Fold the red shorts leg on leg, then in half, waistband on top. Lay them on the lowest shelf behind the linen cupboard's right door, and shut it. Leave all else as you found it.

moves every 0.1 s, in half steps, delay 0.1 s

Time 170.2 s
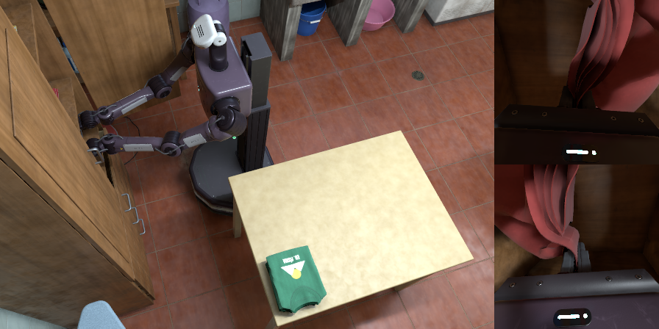C563 R287913497408523470478403493004e417898561 L299913461407521470520598506009e440888477

R493514499 L495512496
R498516501 L505512497
R506518503e497490490 L515514499501500497500e488470511
R513520504501498497500 L521520501e500494509
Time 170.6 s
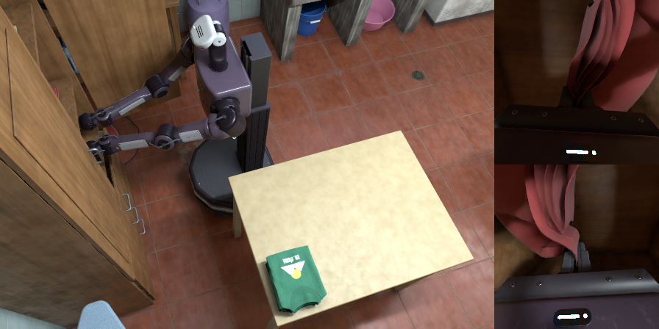C563 R285918497407522469479403493004e414896559 L297918460407522470521598506009e435879480

R519520506 L525516505501500497500e517534502
R521524510501500497500 L531522500500498496500e526556498
R520520508503500496500 L529518503e524544499
R522518509503500496500 L529518503501500497500
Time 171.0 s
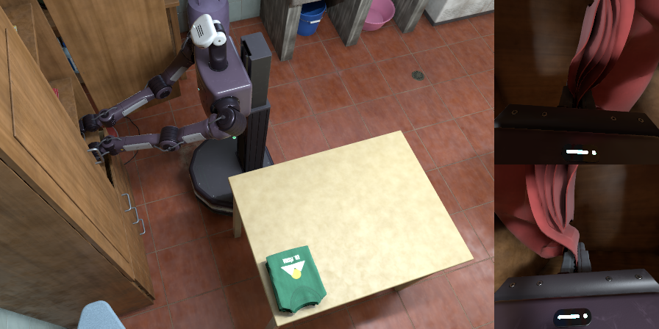C563 R289923498408524469477403493004e417898560 L300923461408524470523597507009e438885481

R523518510500500496500 L528516506503500496500
R525518509500500496500 L528514506501500497500
R525518509503500496500 L528518506500500496500
R525518509503500496500 L528518506
